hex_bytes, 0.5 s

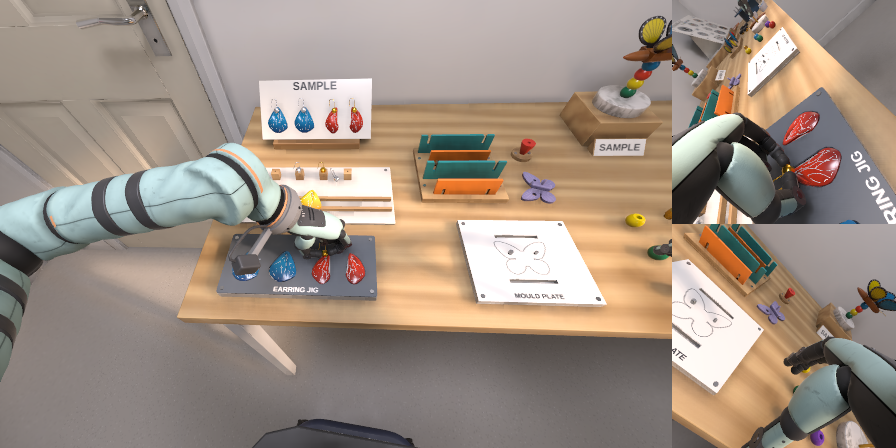R 410 333 138, 0 100 0, 15 0 99, 81, tips 13 -10 103, 18 89 104, 3 90 105. L -33 400 229, -1 100 0, -98 -1 -22, 3, tips 14 -27 90, 16 -47 91, 5 -37 55. Base. Head 9 38. Camera 425, -4 81 59, 100 4 0

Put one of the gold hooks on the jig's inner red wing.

8008008008008008000008008008008008008008008008008037FA85880C8067B2FF1800800800800800800800800800800800800800800
